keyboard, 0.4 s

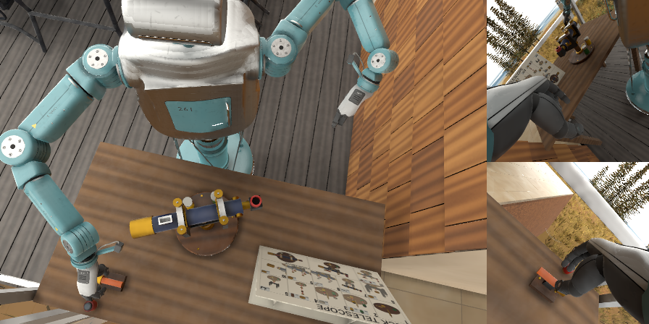R -405 1003 -24, 0 100 0, -20 0 -98, 30, tips 15 24 124, 24 69 125, 6 69 125. L 344 898 489, 0 100 0, 56 0 83, 33, tips 15 -14 124, 15 -80 125, 6 -44 74. Base. Camera 1122, 2 94 34, 100 -2 0

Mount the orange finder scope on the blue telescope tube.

R> a7 f16 s4 e1
